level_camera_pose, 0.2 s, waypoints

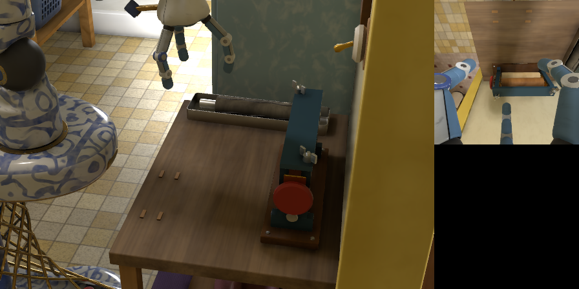R -46 523 1057, 14 99 -3, 66 -7 74, 109, tips 0 -63 147, 55 31 146, -54 31 147. Base. Camera 840, 0 55 84, 100 0 0
R489631514514599497566493574109t500500500i500500500m500500500 B500500500

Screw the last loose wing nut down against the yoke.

done
